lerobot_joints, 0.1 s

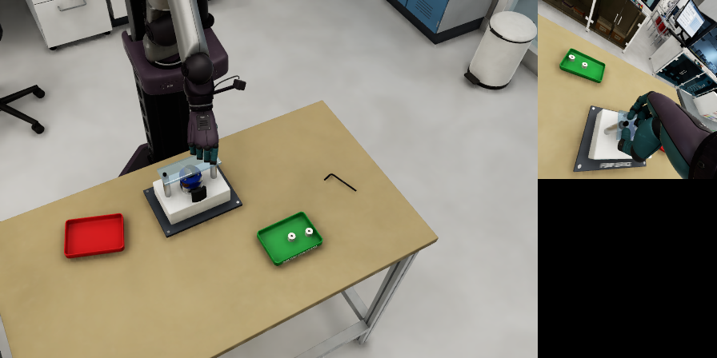R joints -11 11 -15 120 -19 15 30, 504 -31 155, -1 1 -100, 96 -28 -1, 8, tips 17 30 106, 18 63 108, 7 44 74, -10 40 66, -22 39 60. Torso joints 671. Base. Camera 1347 -325 1255, -52 29 -80, 43 90 5
{"j1.pos": -11.1, "j2.pos": 11.0, "j3.pos": -15.3, "j4.pos": 119.6, "j5.pos": -18.5, "j6.pos": 14.7, "j7.pos": 29.8, "grip.pos": 8, "thumb_x.pos": 17.2, "thumb_y.pos": 30.5, "thumb_z.pos": 106.1, "index_x.pos": 17.7, "index_y.pos": 63.4, "index_z.pos": 108.0, "middle_x.pos": 6.7, "middle_y.pos": 43.8, "middle_z.pos": 73.6, "ring_x.pos": -9.7, "ring_y.pos": 39.8, "ring_z.pos": 66.3, "little_x.pos": -21.6, "little_y.pos": 39.0, "little_z.pos": 59.8, "t1.pos": 670.7, "forward.pos": 0.0, "left.pos": 0.0, "turn_left.pos": 0.0}

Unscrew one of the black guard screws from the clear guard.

{"j1.pos": -28.7, "j2.pos": 13.1, "j3.pos": -29.5, "j4.pos": 118.2, "j5.pos": -34.5, "j6.pos": 22.0, "j7.pos": 61.4, "grip.pos": 8, "thumb_x.pos": 17.1, "thumb_y.pos": 30.0, "thumb_z.pos": 106.3, "index_x.pos": 17.6, "index_y.pos": 63.2, "index_z.pos": 107.9, "middle_x.pos": 6.7, "middle_y.pos": 43.8, "middle_z.pos": 73.8, "ring_x.pos": -9.7, "ring_y.pos": 39.7, "ring_z.pos": 66.3, "little_x.pos": -21.5, "little_y.pos": 39.0, "little_z.pos": 59.8, "t1.pos": 670.6, "forward.pos": -0.1, "left.pos": -0.1, "turn_left.pos": 0.0}
